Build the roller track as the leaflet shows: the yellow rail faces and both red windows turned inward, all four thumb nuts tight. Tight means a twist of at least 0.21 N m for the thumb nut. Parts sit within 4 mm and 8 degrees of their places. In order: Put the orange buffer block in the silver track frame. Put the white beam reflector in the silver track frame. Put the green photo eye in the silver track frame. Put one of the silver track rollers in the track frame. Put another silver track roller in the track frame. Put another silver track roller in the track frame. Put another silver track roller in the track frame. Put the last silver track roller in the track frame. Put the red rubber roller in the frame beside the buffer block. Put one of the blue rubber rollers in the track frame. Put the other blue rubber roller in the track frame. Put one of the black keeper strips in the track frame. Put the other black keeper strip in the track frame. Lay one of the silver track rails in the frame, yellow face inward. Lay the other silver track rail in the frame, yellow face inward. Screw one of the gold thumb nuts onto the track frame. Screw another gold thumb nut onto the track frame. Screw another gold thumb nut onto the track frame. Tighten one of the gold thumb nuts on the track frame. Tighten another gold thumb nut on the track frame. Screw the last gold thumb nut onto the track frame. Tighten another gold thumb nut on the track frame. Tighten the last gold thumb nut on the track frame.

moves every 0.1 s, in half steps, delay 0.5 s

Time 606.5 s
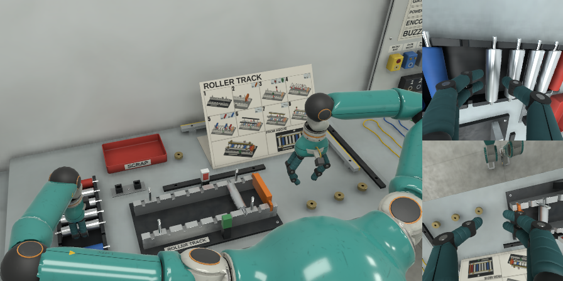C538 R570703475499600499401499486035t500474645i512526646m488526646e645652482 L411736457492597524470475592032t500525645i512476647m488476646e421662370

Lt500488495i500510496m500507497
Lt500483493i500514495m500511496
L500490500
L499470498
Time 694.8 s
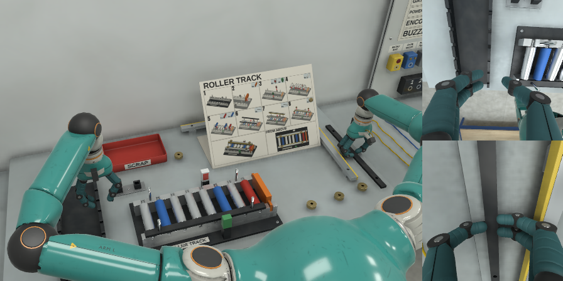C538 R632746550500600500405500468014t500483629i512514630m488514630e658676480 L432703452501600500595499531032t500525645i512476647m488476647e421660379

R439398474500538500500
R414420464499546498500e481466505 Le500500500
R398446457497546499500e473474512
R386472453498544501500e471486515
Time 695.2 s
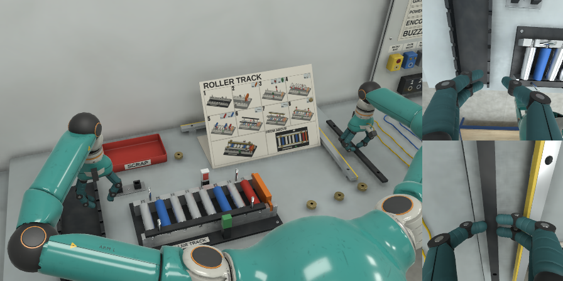C538 R631733549500600500404500471013t500483630i512513630m488513630e659670479 L432703452501600500595499531032t500525645i512476647m488476647e421660379

R384490452498542501500e465494520
R381496451500540500500e457492522
R381500451500540500500e448494526
R381500451500540500500e441494526
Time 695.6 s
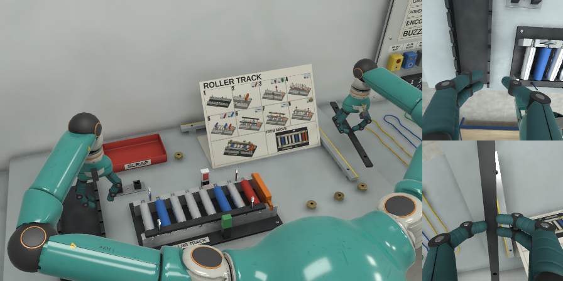C538 R619714544500600500400500495013t500483630i512513631m488513631e657664480 L432703452501600500595499531032t500525645i512476647m488476647e421660380

R381502451498538501500e435494526
R381500451499538503500
R383502450498538501500
R381498451500538500500
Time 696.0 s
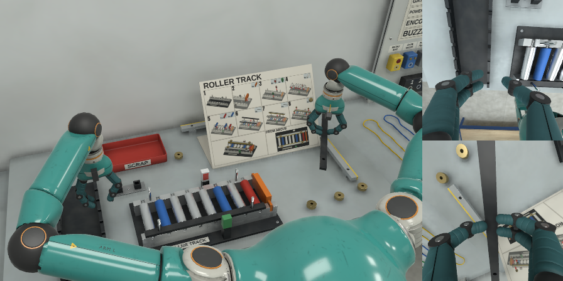C538 R590710532500600501404500529013t500483630i512513631m488513631e646662485 L432703452501600500595499531032t500525645i512476647m488476647e421660380

R381500451500540500500
R381500451501540502500e400488508
R381500451501538502500
R382498453500538500500
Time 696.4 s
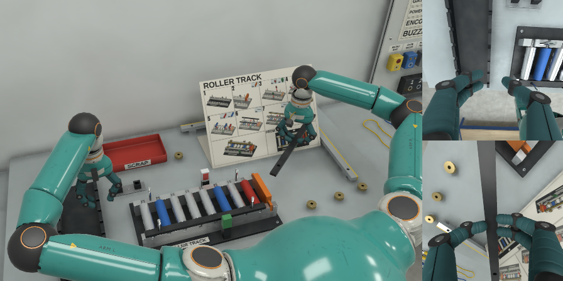C538 R565711521500600500417500555013t500483630i512513631m488513631e630661491 L432703452501600500595499531032t500525645i512476647m488476647e421660380

R381502451500538500500
R381502451500534500500
R383502450501530502500e389496467
R386506451501524502500e392498457
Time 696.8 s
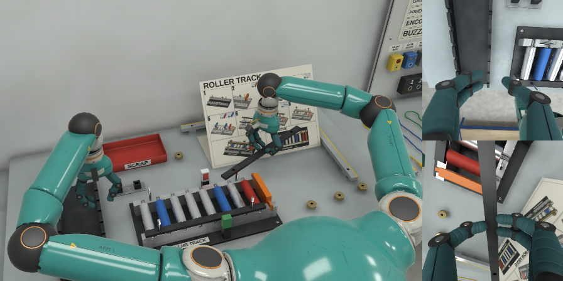C538 R539711510500600500436500577013t500483630i512513631m488513631e608659493 L432703452501600500595499531032t500525645i512476647m488476647e421660379

R393510455501516502500e396504451
R420518468501508502500
R452520482
R480514493
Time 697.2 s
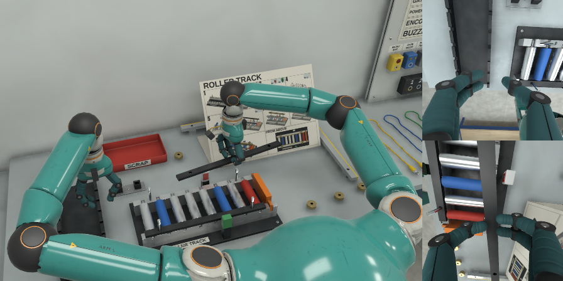C538 R516711501501600500456501590013t500483630i512513631m488513631e589659490 L432703452501600500595500531032t500525645i512476647m488476647e421660380

R495504498500500500500
hold
hold
hold
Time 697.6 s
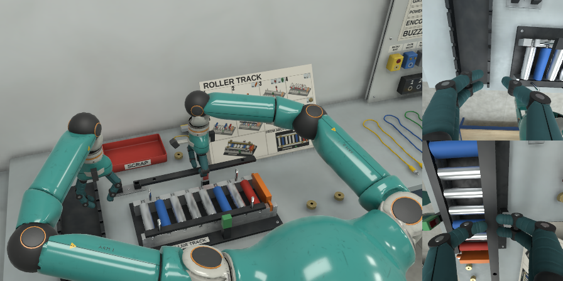C538 R493714491501600500469500595013t500483630i512513631m488513631e566661479 L431703452501600500595499531032t500525645i512476647m488476647e421660379

Rt500510493i500493497m500492496
hold
hold
R500502500
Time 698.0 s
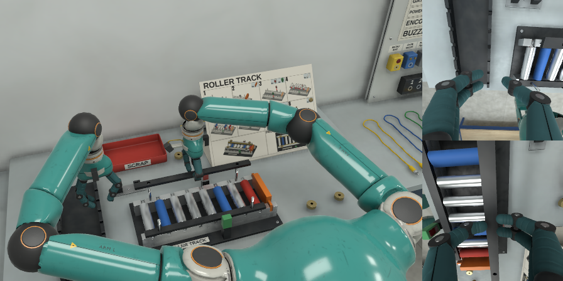C538 R491715490501600500469500595013t500483630i512513631m488513631e565661478 L432703452501600500595499531032t500525645i512476647m488476647e421660379

R499506503
R499510503497500499500
R501512502
R500510500
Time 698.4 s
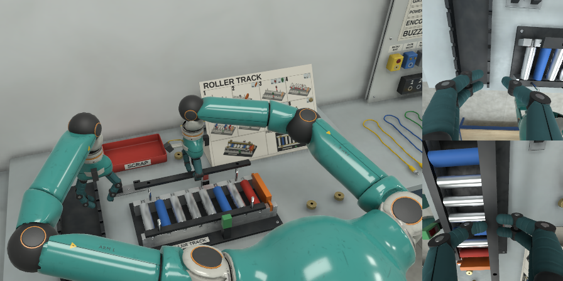C538 R491715490500600500469500595013t500483630i512514631m488514631e565661478 L432703452501600500595499531032t500525645i512476647m488476647e421660379

R500510500
R500510500
R500510500
R500508500
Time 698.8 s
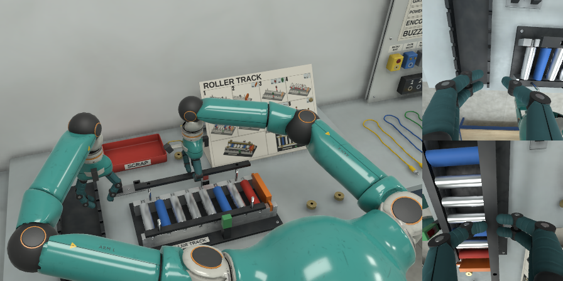C538 R491717491501600499469502595013t500483630i512514631m488514631e564663478 L432703452501600500595499531032t500525645i512476647m488476647e421660379

hold
hold
hold
R500500500
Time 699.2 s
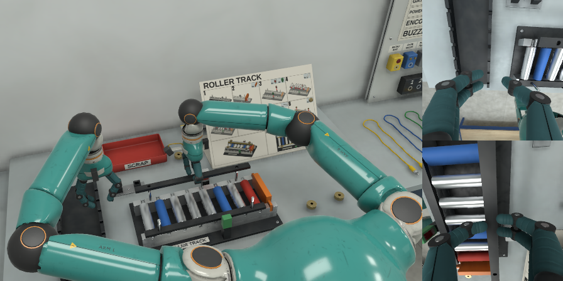C538 R491720491501600499469502595013t500483630i512514631m488514631e564664479 L432703452501600500595499531032t500525645i512476647m488476647e421660379

R500502500
R500504500
R500508500
R500508500
R500508500
R500508500
R500508500
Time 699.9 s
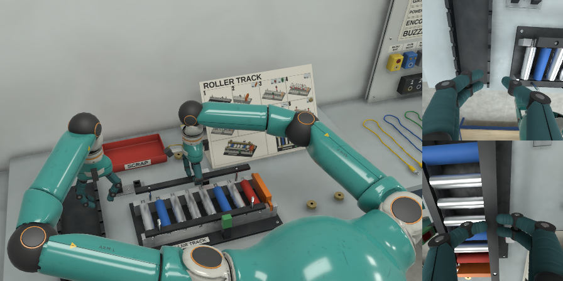C538 R491720491501600499469501595013t500483630i512514631m488514631e564664479 L432703452501600500595499531032t500525645i512476647m488476647e421660379

R500506500
hold
hold
hold
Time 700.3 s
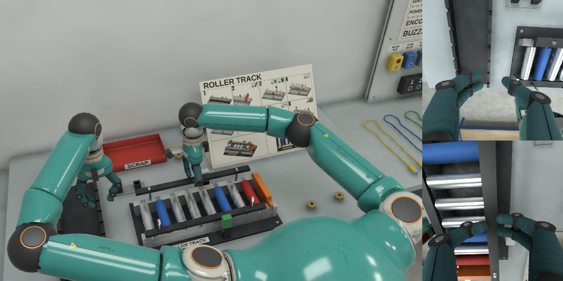C538 R491722491501600499469501595013t500483630i512514631m488514631e564666479 L432703452501600500595499531032t500525645i512476647m488476647e421660379

hold
hold
hold
R500498500
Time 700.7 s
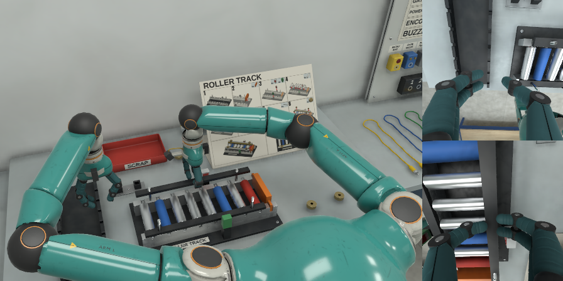C538 R491723491501600499469501595013t500483630i512514631m488514631e564666479 L432703452501600500595499531032t500525645i512476647m488476647e421660379

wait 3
R500506500
R500514500
R500520500
R500518500t500509495m500491495
R500518500
R500518500
R500518500
R500514500
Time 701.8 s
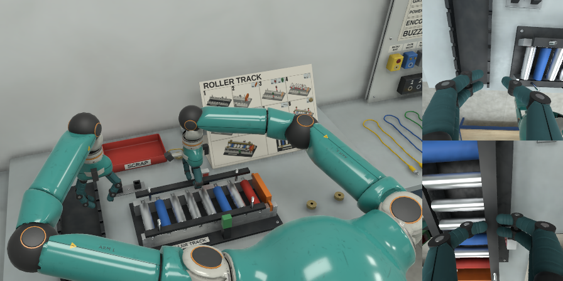C538 R491725491501600499469502595013t500483630i512514631m488514631e564667480 L432703452501600500595499531032t500525645i512476647m488476647e421660379

R500508500
hold
hold
hold
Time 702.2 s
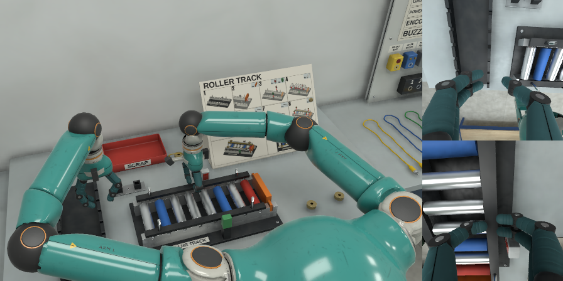C538 R491729491501600499469501595013t500483630i512514631m488514631e565670480 L432703452501600500595499531032t500525645i512476647m488476647e421660379

R500502500t500505497i500496498m500496497
Rt500500499i500499500m500499500
R500502500t500498500i500502500m500502500
Rt500497500i500503500m500503500
Rt500496500i500505500m500505500
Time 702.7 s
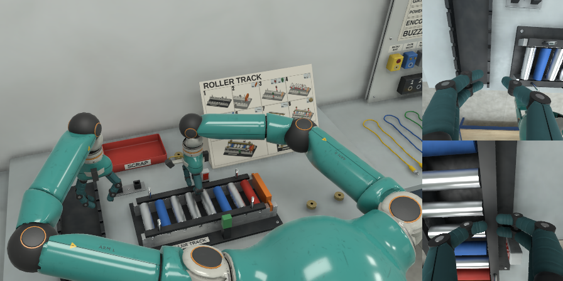C538 R491731491501600499469501595014t500482630i512513631m488513631e565670480 L432703452501600500595499531032t500525645i512476647m488476647e421660379

Rt500493500i500509500m500509500
Rt500495500
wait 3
R500480500e501482497
R501458502500498500500
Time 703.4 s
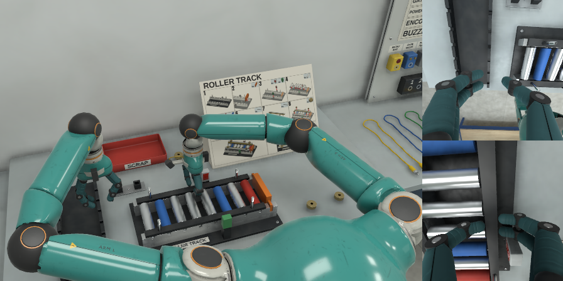C538 R491731491501600499469501595023t500478630i512519631m488519631e565671480 L432703452501600500595499531032t500525645i512476647m488476647e421660379

R511436507500488500500
R528426513500476500500
R561432526501458502500
R591448538501442502500e591470543
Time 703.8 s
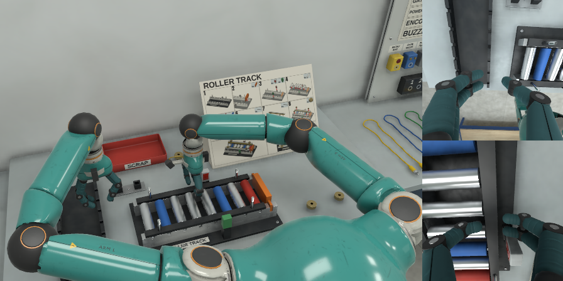C538 R491731491501600499469502595031t500475630i512524631m488524631e565669480 L432703452501600500595499531032t500525645i512476647m488476647e421660379

R606470544500442500500e603482542
R603488542500450500500e601492535
R581500534500468500500e577502524
R553504523500486500500
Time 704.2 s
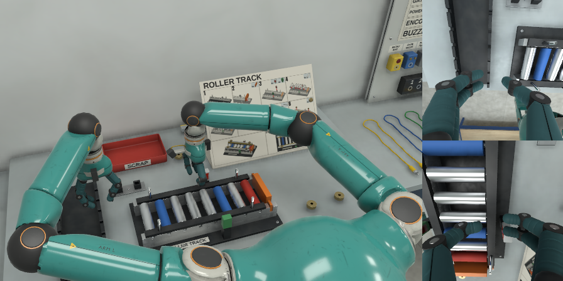C538 R495717493501600499456501590031t500475630i512524631m488524631e571662483 L431703452501600500595499531032t500525645i512476647m488476647e421660379

R526502512
R508500504
hold
hold
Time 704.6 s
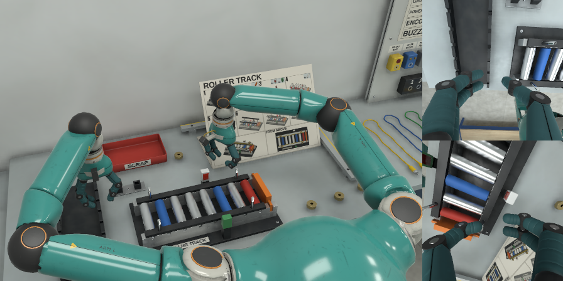C538 R517711502500600500425500566032t500475630i512524631m488524631e593659491 L432703452501600500595499531032t500525645i512476647m488476647e421660379

hold
Rt500495506i500506506m500506506
Rt500482513i500521514m500521514
Rt500465516i500538516m500538516
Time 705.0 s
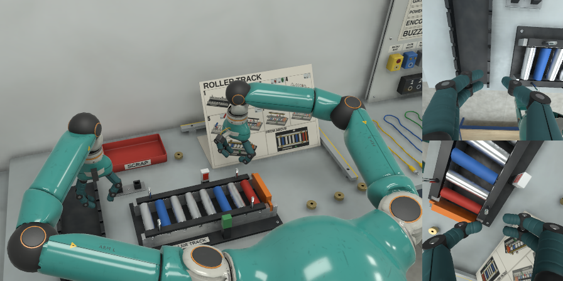C538 R522712504499600500423500564032t500475630i512524631m488524631e596660492 L432703452501600500595499531032t500525645i512476647m488476647e421660379

Rt500462510i500541508m500541508
hold
Rt500483498i500513498m500513498
Rt500492498m500505499
